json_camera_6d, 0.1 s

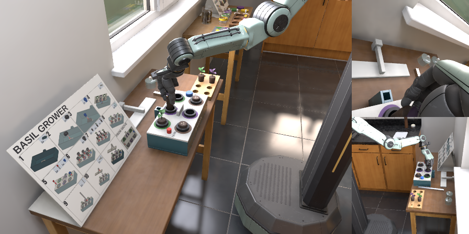R -25 -77 1086, 13 80 58, -42 -49 76, 24, tips 19 32 149, 31 75 151, 8 76 149, -13 51 67. Base. Camera 730, -1 -80 -60
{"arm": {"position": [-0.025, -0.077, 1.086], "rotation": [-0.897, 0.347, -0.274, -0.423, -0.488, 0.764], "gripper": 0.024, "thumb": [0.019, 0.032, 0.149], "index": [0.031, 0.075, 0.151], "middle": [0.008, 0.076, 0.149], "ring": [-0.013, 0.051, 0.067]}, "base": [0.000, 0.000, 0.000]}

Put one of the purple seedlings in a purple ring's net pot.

{"arm": {"position": [-0.025, -0.061, 1.098], "rotation": [-0.898, 0.344, -0.274, -0.421, -0.489, 0.764], "gripper": 0.009, "thumb": [0.021, 0.044, 0.146], "index": [0.030, 0.067, 0.148], "middle": [0.008, 0.072, 0.148], "ring": [-0.013, 0.051, 0.068]}, "base": [0.000, 0.000, 0.000]}
